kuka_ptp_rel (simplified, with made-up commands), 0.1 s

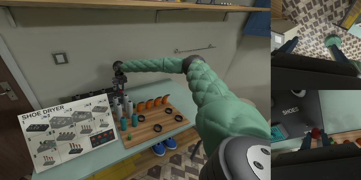R joints 92 53 -102 84 -88 79 -139, 873 -427 129, -1 0 -100, -17 -99 0, 30. L joints 20 116 -7 102 118 -97 8, 528 694 539, 0 0 -100, 0 -100 0, 110. Torso joints 684. Base. Head -35 33. Camera 133 -50 664, 68 -49 -54, -58 -81 1

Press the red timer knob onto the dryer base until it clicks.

R: PTP_REL {A1 -0.42, A2 -1.10, A3 0.11, A4 -0.92, A5 -0.04, A6 -0.24, A7 0.21}
R: GRIP(19.9)
L: PTP_REL {A1 0.07, A2 0.02, A3 -0.03, A4 0.06, A5 0.01, A6 0.00, A7 0.04}
